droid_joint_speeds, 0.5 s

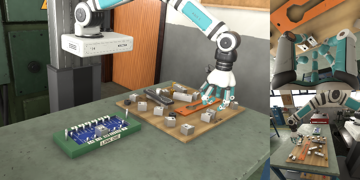R joints -13 58 63 0 58 3, 729 160 67, 0 0 -100, 98 18 0, 41, tips 0 -45 146, 26 -8 108, 12 16 146, -12 17 147, -25 -9 108. Torso joints 742. Base. Camera 1150 -684 457, -68 64 -36, 67 74 6

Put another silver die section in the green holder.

[0.00, 0.01, 0.00, 0.00, -0.01, 0.00, 0.74, 0.000, 0.000, 0.000, 0.000, 0.000, 0.000, 0.000, 0.000, 0.000, 0.000, 0.000, 0.000, 0.000, 0.000, 0.000, 0.000, 0.000, 0.000, 0.000]
